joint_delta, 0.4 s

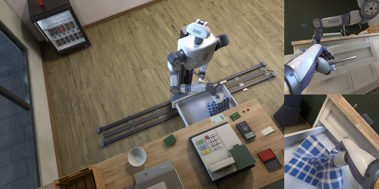R joints 13 8 -60 102 -17 -67 47, 428 88 757, 15 7 -99, 93 32 16, 0, tips 15 34 124, 21 49 125, 5 50 126, -13 47 121, -28 49 110. L joints -35 10 -31 64 -4 70 14, 157 18 660, 62 -66 -42, -55 1 -84, 21, tips 14 -30 124, 21 -63 125, 4 -70 125, -13 -68 121, -27 -68 110. Torso joints 719. Base. Camera 1022 -691 2579, -48 6 -87, 35 93 -13

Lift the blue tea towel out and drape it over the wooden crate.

R558579510659608512410499t506542478i496477488m500487493r500500500l500500500 L465514501525500511492504t501504501i500497500m500502500r500500501l499498500 B500500500
